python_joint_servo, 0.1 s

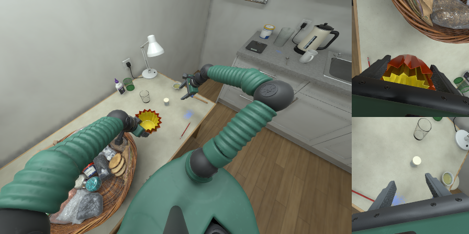R joints 108 45 73 108 -26 39 93, 430 -515 253, 52 9 -85, 72 -59 37, 72. L joints -19 22 28 106 -16 35 -31, 428 -145 250, 23 -24 -94, 97 10 21, 95. Torso joints 611. Base. Camera 80 -58 845, 36 -40 -84, -75 -66 0
right.servo_j([1.890, 0.784, 1.275, 1.880, -0.447, 0.680, 1.631])
right.gripper.move(0.072)
left.servo_j([-0.326, 0.387, 0.492, 1.849, -0.272, 0.617, -0.543])
left.gripper.move(0.095)
torso.move(0.611)
base.move(0.000, 0.000, 0.000)

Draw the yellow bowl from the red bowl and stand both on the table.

right.servo_j([1.870, 0.776, 1.272, 1.872, -0.463, 0.710, 1.614])
right.gripper.move(0.075)
left.servo_j([-0.352, 0.443, 0.520, 1.823, -0.393, 0.597, -0.399])
left.gripper.move(0.090)
